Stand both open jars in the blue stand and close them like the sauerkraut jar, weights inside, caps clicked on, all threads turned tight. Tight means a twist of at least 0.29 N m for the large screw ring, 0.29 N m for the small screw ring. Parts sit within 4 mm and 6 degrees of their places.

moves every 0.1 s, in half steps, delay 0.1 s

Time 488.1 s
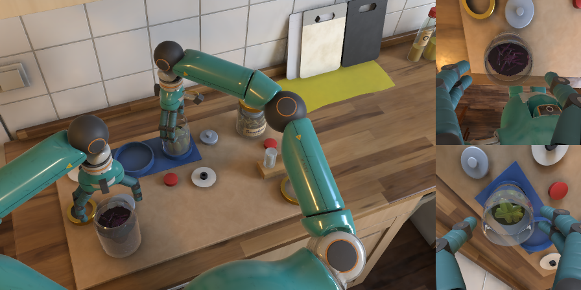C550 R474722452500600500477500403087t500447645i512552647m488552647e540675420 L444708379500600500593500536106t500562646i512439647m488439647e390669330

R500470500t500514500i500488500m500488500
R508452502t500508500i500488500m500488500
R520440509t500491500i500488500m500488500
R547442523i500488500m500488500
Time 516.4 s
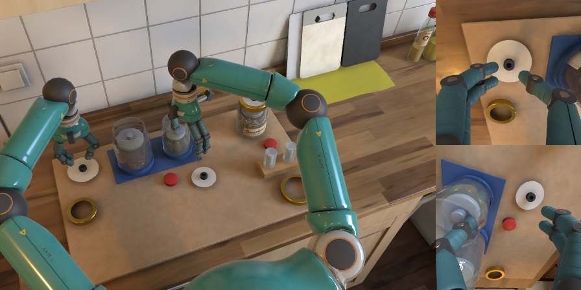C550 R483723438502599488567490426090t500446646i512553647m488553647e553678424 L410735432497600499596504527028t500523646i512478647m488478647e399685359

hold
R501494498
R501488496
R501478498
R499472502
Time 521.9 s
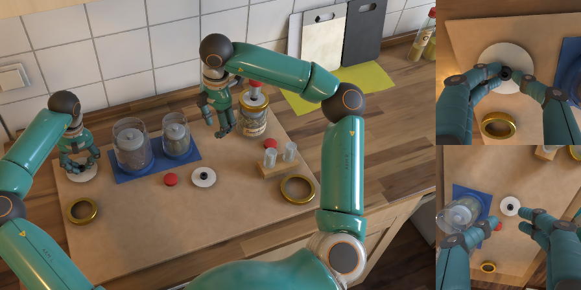C550 R501703434500600500567500426027t500478645i512521647m488522647e571668420 L410745432497600500596503528013t500512645i512482647m488483647e397688359

Lt500499499i500503499m500503499
Li500504499m500504499
hold
hold
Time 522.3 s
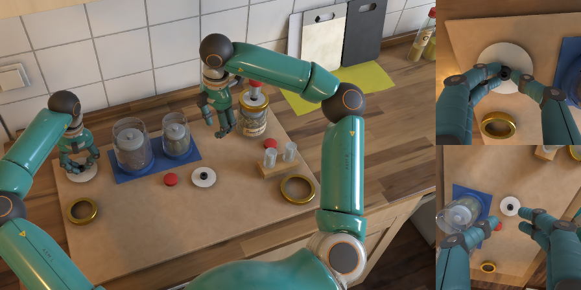C550 R501703434500600500567500426027t500478645i512521647m488522647e571668420 L410745432497600499596503528012t500512645i512483647m488483647e397688359

Li500502499m500502499
hold
L500498500
L500490500
L503474499
L506458495
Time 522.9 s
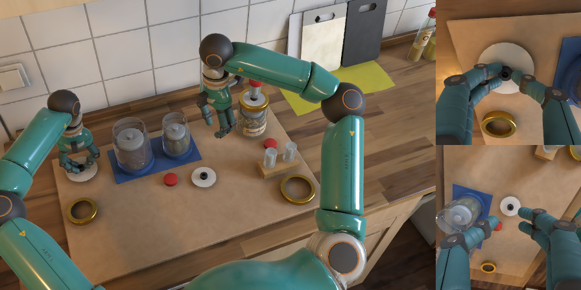C550 R501704434500600500567500426027t500478645i512521647m488522647e571668420 L410742432497600499596503527013t500513645i512483646m488484646e398687359

L514442490
L525426481500502500500
L536416472
L544418466
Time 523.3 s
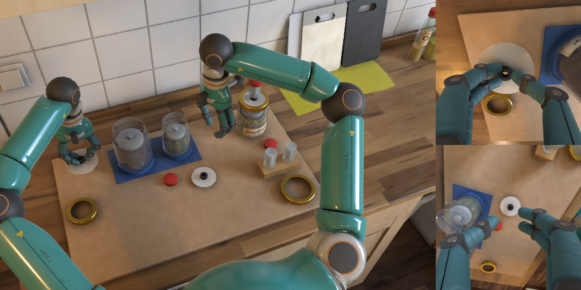C550 R501703434500600500567500426027t500478645i512521647m488522647e571668420 L415727428497600500596503527013t500513645i512483646m488484646e399681356

L553420466
L559426473e521458494
L568432484
L576438497499500502500
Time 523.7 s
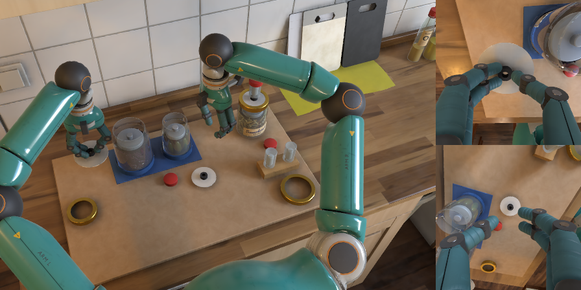C550 R501703434500600500567500426027t500478645i512521647m488522647e571668420 L430709422496600500596504527013t500513645i512483646m488484646e403672355

L581454515
L583476531
L569494533
L546506525
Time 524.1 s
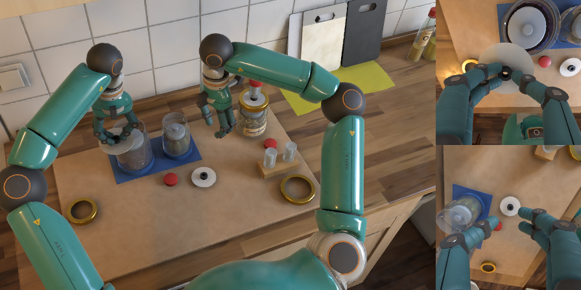C550 R501704434500600500567500426027t500478645i512521647m488522647e571668420 L445704427496600499596504527013t500513645i512483646m488484646e415668363

L523510514501502498500
L509506505
L502502501
hold
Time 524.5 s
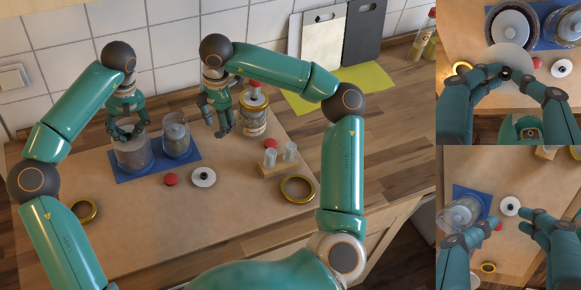C550 R501703434500600500567500426027t500478645i512521647m488522647e571668420 L448706429496600500597504526013t500513645i512483646m488484646e417669365

hold
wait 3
L498500499
hold
hold
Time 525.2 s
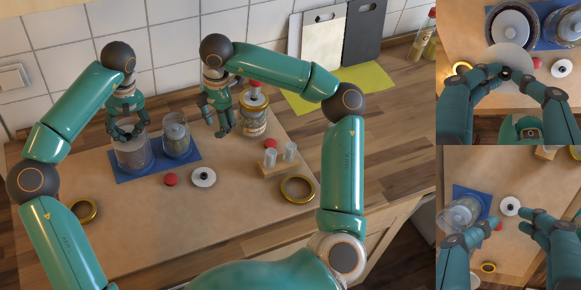C550 R501703434500600500567500426027t500478645i512521647m488522647e571668420 L448706428496600500597504526013t500513645i512483646m488484646e417669365

hold
L499502516
L496506532
L494508544
L492510550
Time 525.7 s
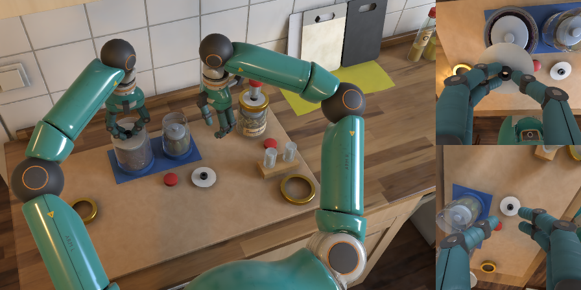C550 R501703434500600500567500426027t500478645i512521647m488522647e571668420 L448706433497600499597504526013t500513645i512483646m488484646e421671369

L492514544
L495514530
L497508516
Lt500497499i500501500m500501500
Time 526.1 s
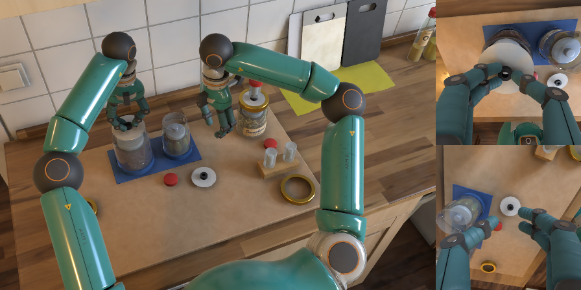C550 R501704434500600500567500426027t500478645i512521647m488522647e571668420 L446709441496600499597504526013t500513645i512483646m488484646e427673373

hold
hold
L500504500
L502508501
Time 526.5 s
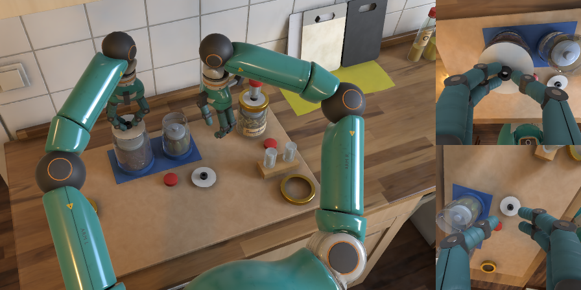C550 R501703434500600500567500426027t500478645i512521647m488522647e571668420 L446709441496600500597504526012t500512645i512483647m488483647e427673373

L500510500
L501510498
hold
hold
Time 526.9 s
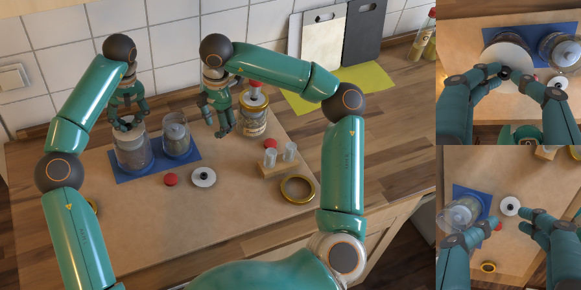C550 R501703434500600500567500426027t500478645i512521647m488522647e571668420 L446711441496600500597504526012t500511644i512482647m488483647e426674373

L500506500
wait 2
L500504500t500500501i500503499m500503499
L500500500
L498500499
L498502499
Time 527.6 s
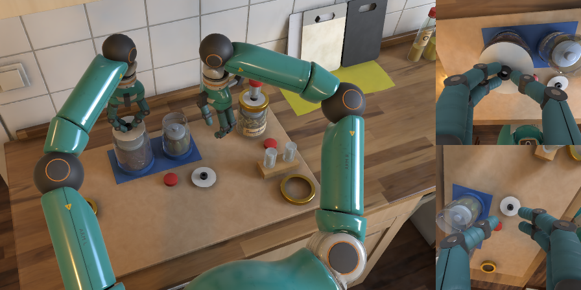C550 R501704434500600500567500426027t500478645i512521647m488522647e571668420 L446710441496600500597504526011t500511645i512482647m488483647e426674373

L498504499
L498506499t500498499
L500504500
Lt500497499
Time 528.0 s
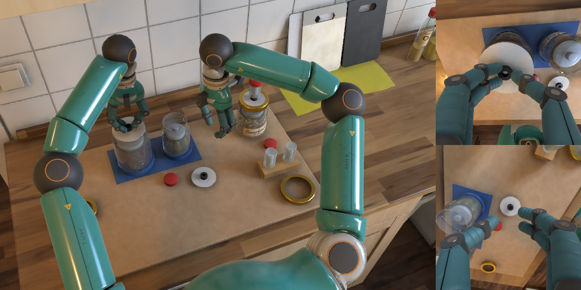C550 R501703434500600500567500426027t500478645i512521647m488522647e571668420 L446711441496600500597504526011t500512645i512483646m488484646e425674373

Lm500501500
Lt500497499
Lt500498499i500501500
Lt500499500
Lt500501500i500499500m500499500
Lt500502500i500498500m500498500
Lt500504500i500496500m500496500
Lt500505500i500495500m500495500
Lt500507500i500495500m500495500
Lt500507500i500499500m500499500
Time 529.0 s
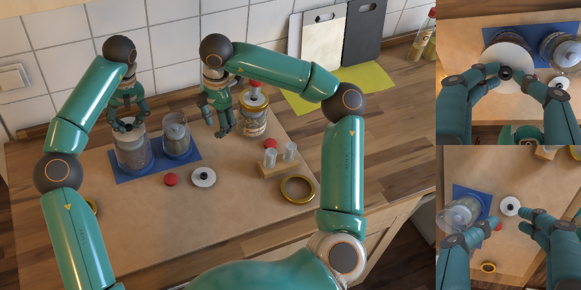C550 R501703434500600500567500426027t500478645i512521647m488522647e571668420 L446711441496600500597504526021t500517645i512479646m488480646e425674373

Lt500506500i500501500
Lt500505500i500502500
hold
hold
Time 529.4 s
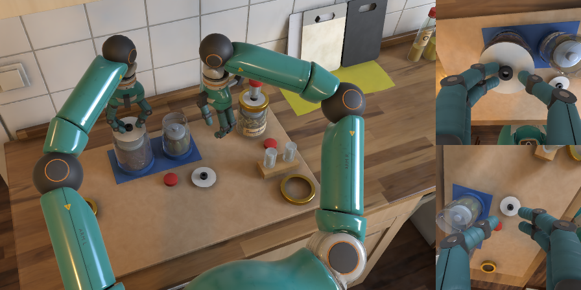C550 R501703434500600500567500426027t500478645i512521647m488522647e571668420 L446711441496600500597504526027t500523645i512480646m488480646e425674373

hold
R497516497 L500486500t500506500i500494500m500494500
R490538491 L498472499500494500500t500516500i500486500m500486500
R485568482499502497500 L495460490502472501500t500520500i500478500m500478500
R479590479497504497500 L490456480503448499500t500523500i500474500m500474500e498468480
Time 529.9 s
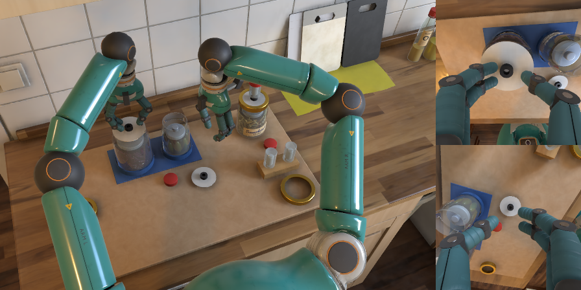C550 R500709433500600500567500425027t500477645i512521647m488522647e570670421 L446707441496600499595504530044t500533646i512472647m488472647e427672373

R476598476496504499500e491528516 L483456469503432499500t500524500i500472500m500472500
R476596476498504499500e487526515 L479462462503426499500t500520500i500478500m500477500
R483574480498504499500e484522512 L476466457501424498500
R490550486 L475468454501424498500
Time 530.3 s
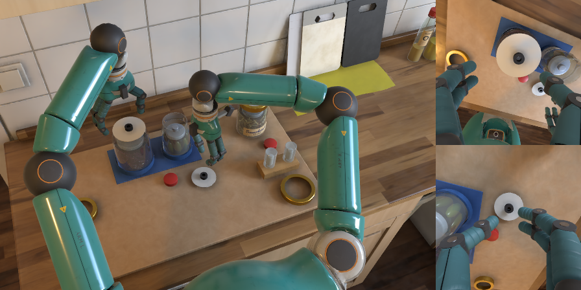C550 R495731427502600498564497423027t500477645i512521647m488522647e568676424 L441697433498600500563501578104t500561646i512440647m488440647e422665365

R495522494 L475470454501424498500
R498506499500500500500 L475472454501424498500
L475474452501424498500
L477476455501428498500
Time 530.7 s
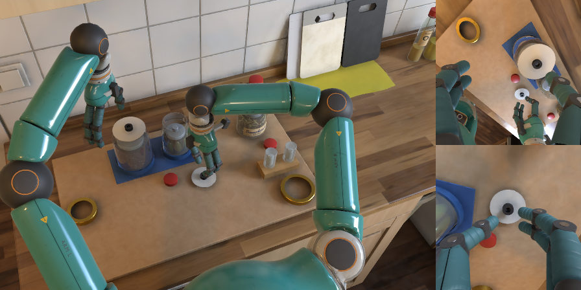C550 R494734426502600497564497423027t500477645i512521647m488522647e567677425 L436692424499600500518500598107t500563646i512439647m488438647e414661356

L481484467498444499500
L488490477498464499500
L495494490500482500500
hold
